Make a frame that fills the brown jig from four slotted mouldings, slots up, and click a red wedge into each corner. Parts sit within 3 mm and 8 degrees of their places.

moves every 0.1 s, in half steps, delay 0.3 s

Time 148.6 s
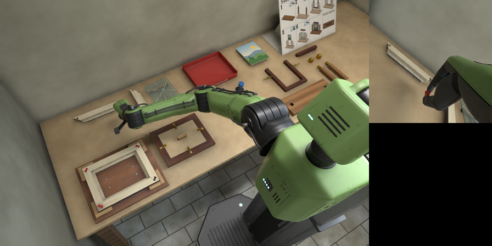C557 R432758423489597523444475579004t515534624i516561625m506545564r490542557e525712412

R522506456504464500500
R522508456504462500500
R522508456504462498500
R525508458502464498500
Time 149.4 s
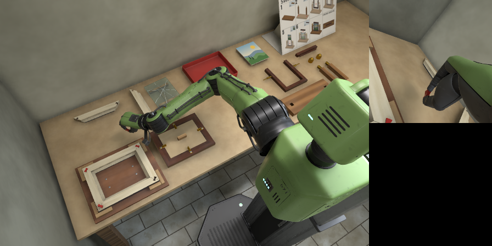C557 R440758406476595520412470536004t515534624i516561625m506545564r490542557e536700425

R525502460501462494500
R523502458501462492500
R521502458501464492500
R519500458501464492500
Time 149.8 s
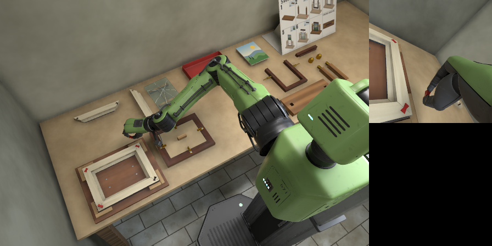C557 R445758396474596515404473508004t515534624i516561625m506545564r490542557e535690430

R519500458501464492500
R518500456501464492500
R516498456501464492500
R517498458501464492500
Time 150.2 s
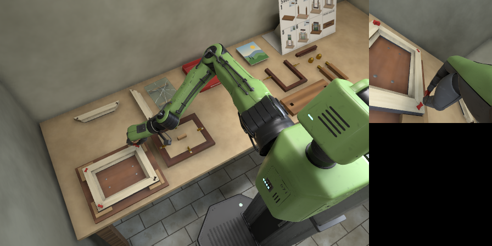C557 R450758387476597509404478481004t515534624i516561625m506545564r490542557e531679432

R519498458501464490500
R519498458501464490500
R518498456501464492500
R519496458501464492500
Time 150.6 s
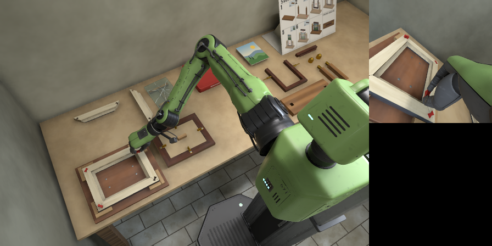C557 R455757378480598504412484456004t515534624i516561625m506545564r490542557e524669431

R521496458501464490500
R521496458501464490500
R521494460501464492500
R521492462501464492500
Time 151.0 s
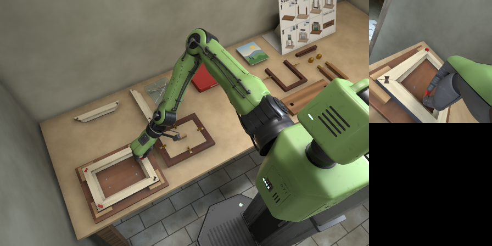C557 R459755369486599501426490434004t515534624i516561625m506545564r490542557e515660428

R523490462501464490500
R523490462501466490500
R519492468501470492500
R516494475501476494500
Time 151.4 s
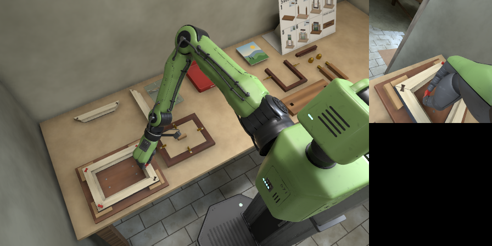C557 R464753362492600500443495418004t515534624i516561625m506545564r490542557e507652422

R512496481502482496500
R509498487500488496500
R503502492500494498500
hold
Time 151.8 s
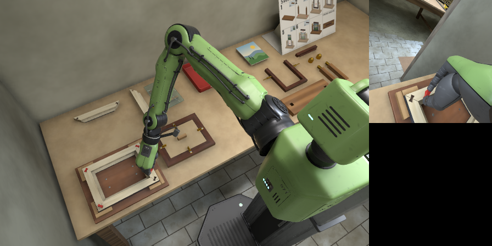C557 R470750355498600500466499406004t515534624i516561625m506545564r490542557e499645415

hold
hold
R498510498
R498522498e500516498
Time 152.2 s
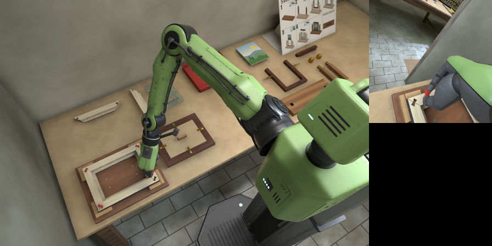C557 R471749354500600500471500404004t515534624i516561625m506545564r490542557e498643413

R498540498e500530498
R498550496e498542498
R498552496e498542498
R498542496e498536498
R498526496e498520498
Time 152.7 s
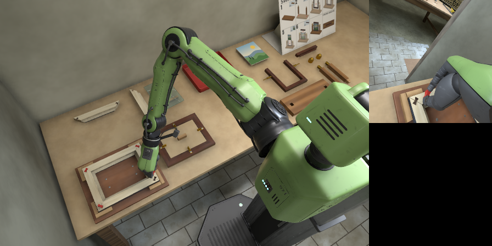C557 R471753354500600500471500404004t515534624i516561625m506545564r490542557e498647414

hold
hold
hold
hold
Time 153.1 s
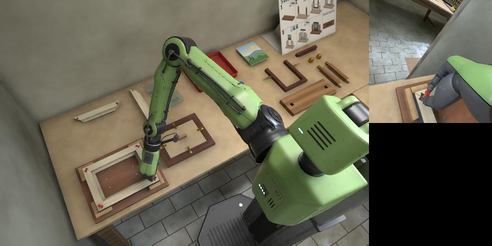C557 R471761354500600500471500404004t515534624i516561625m506545564r490542557e498655413

R502504496500498500500
hold
R502504496
hold
hold
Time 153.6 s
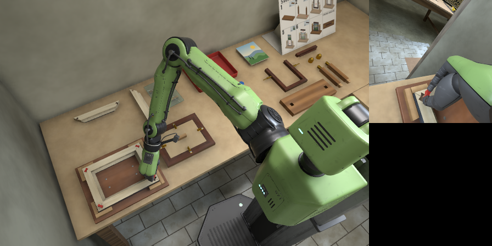C557 R471761353500600500471500404004t515534624i516561625m506545564r490542557e498655413

hold
R498508498
R498520498e500512498
R500530498e500522498
R498528496e500522498
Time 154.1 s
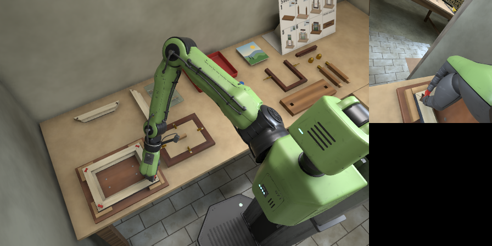C557 R471761353500600500472500404004t515534624i516561625m506545564r490542557e498655413

hold
hold
hold
hold
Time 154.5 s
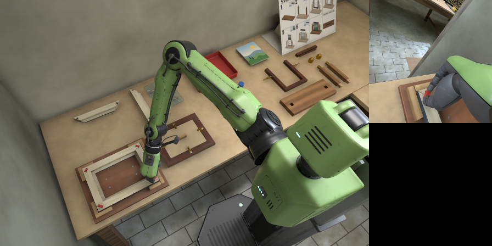C557 R472765353500600500472500404004t515534624i516561625m506545564r490542557e498659413

hold
Rt500506498i500495499
Rt500502500i500499500
Rt500499500i500501500
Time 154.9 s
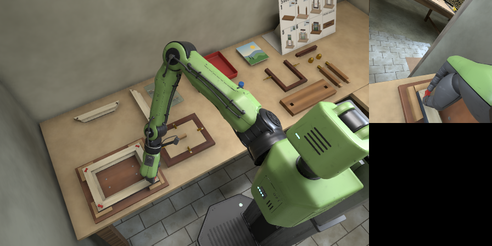C557 R471765353500600500472500404004t515534624i516561625m506545564r490542557e498659413

Rt500497500i500502500
Rt500497500i500503500
hold
Rt500497500i500501500m500500502r500499503
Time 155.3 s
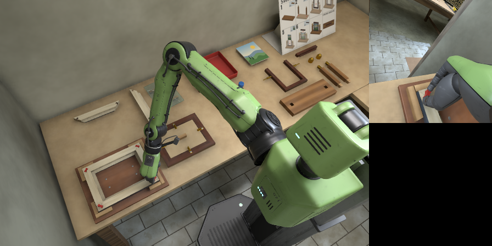C557 R471765353500600500472500404005t515534625i515562626m506545564r490542557e498659413

Rm500501504r500499505
Rt500495500i500503500m500499506r500499505
R500504498498500498500m500499503r500499505
R500502498494500497500m500498505r500499504
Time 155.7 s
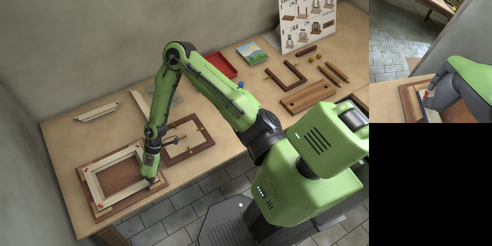C557 R471765353500600500472500404009t515531625i515565626m506545564r490542557e498659413

R498500498492500497500m500499504
R498498500492500497500r500500502
R498500498496498496500m500500502
Rm500501502
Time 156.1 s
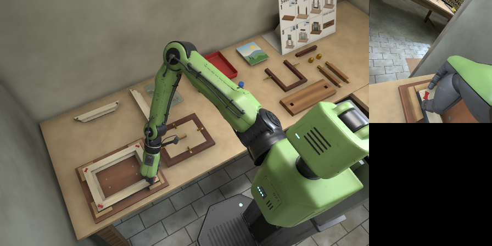C557 R472765353501600498472498404015t515526625i515568626m507544569r490540564e499660414

hold
hold
hold
hold
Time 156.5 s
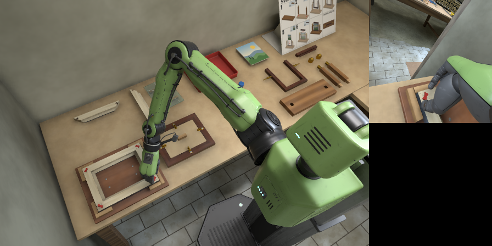C557 R471764353503600494472496404015t515526625i515568626m507543573r490540566e499660415

hold
R500506496
hold
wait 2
Rt506502500i500503500m500500502
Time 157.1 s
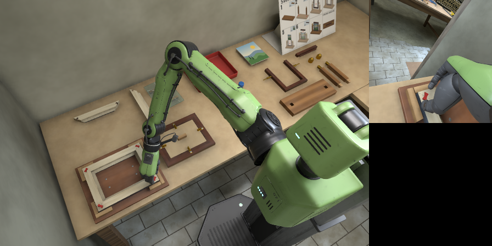C557 R472764353503600495472496404015t515526625i515568626m507544574r490540566e499660415

Rt531516496i499527499m499500516r500499508
Rt548536483i503553489m496531546r498511536
Rt546553467i508563477m495584542r494555553
Rt518560456i509546476m499602514r493598528
Rt491549463i508523484r495590500
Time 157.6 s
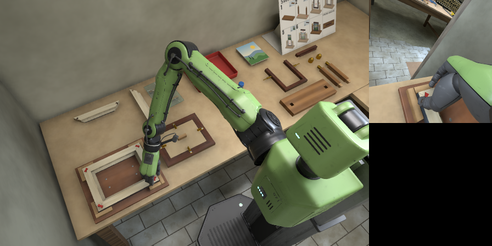C557 R472764353503600495472496404015t533532624i515583626m506543584r490539570e499660415

Rt488527479i505508492m503532482r498553481
Rt494508493i501500500m501510492
Rt499492506i494476518m499479512r500496503
Rt494477512i490443528m499430515r502449518
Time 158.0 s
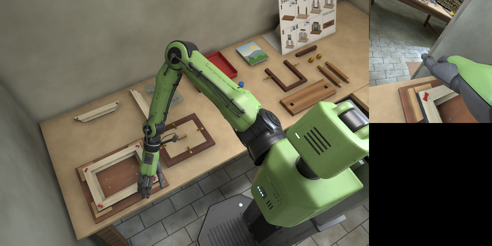C557 R472764353503600495472496404028t562598578i524639602m504644611r483633608e499660415

Rt483464512i493418521m501401483r506409496
Rt470456501i498433507m503421454r507412459
Rt472465494i500463498m503463453r504449448
Rt479476494i500490498
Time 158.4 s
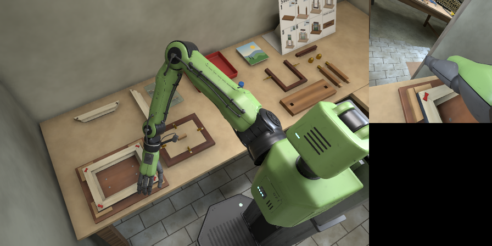C557 R472764353503600495472496404011t557594582i519618618m503622622r483627612e499660415

Rt491490498i500496499m500499493r501499489
Rt497496499i501497499r500500496
R492500495498504500500t498497498i500497499
R483490489496512502500t498498499i500496499
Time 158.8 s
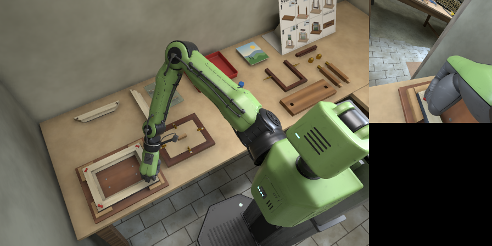C557 R472764353503600495472496404000t526549583i516555626m506544576r490540570e499660415

R473482486497518506500t499499499i500499500
R467476485495524506500t499500500i500499500
R463480491495528506500
R462488501495530508500
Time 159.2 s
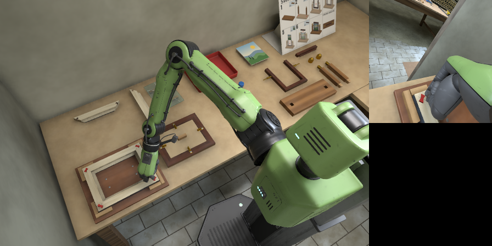C557 R470763352502600493469494405000t522544581i517548625m506543574r490540566e500660416

R463498511495532510500
R465502519497534510500
R468504521497532508500
R470506523497532508500
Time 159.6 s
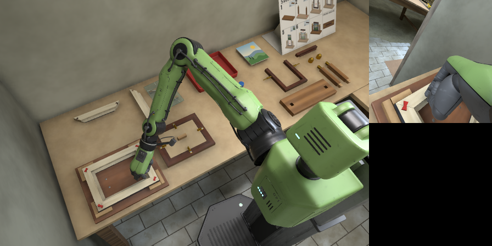C557 R461758352494599490449488415000t521544581i517547624m506543574r490540566e503661419

R470508525497532508500
R472506526497532508500
R474504524499530508500
R478502522499528508500
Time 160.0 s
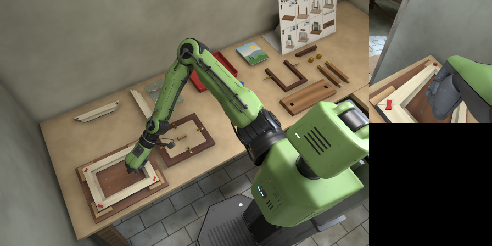C557 R455758356487599490433483428000t521544581i517547624m506543574r490540566e509667424

R483502517499522506500
R489504515498516504500
R493504509498510502500
hold
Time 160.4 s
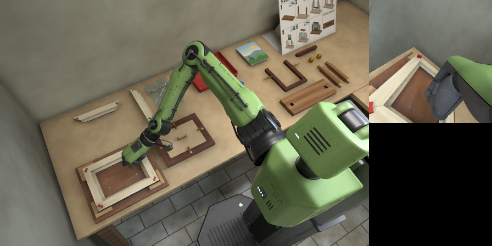C557 R450758362479597492419478445000t521544581i517547624m506543574r490540566e514673427

R498504498
hold
hold
B505500506
B517500521
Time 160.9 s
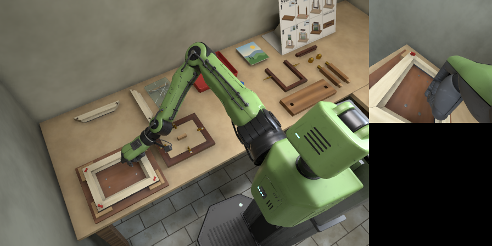C557 R448758364476597492416476452000t521544581i517547624m506543574r490540566e516675428

B533501540
R489508491 B544502554
B547502557
B542502551
